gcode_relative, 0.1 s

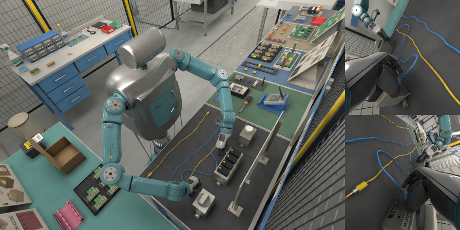R 489 -225 41, 30 2 -95, -8 100 0, 10, tips 18 29 106, 18 65 108, 7 44 74. L 491 64 35, 28 0 -96, -4 100 -1, 11, tips 17 -28 106, 18 -65 107, 6 -43 74. Base. Camera 712 -499 1056, -49 46 -74, 77 62 -13

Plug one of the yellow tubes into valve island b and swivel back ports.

T1 G91 G1 X-1.8 Y-0.1 Z1.9 A0.0 B0.0 C0.0 S10.2
T2 G91 G1 X-1.8 Y0.1 Z2.1 A0.0 B0.0 C0.0 S10.4
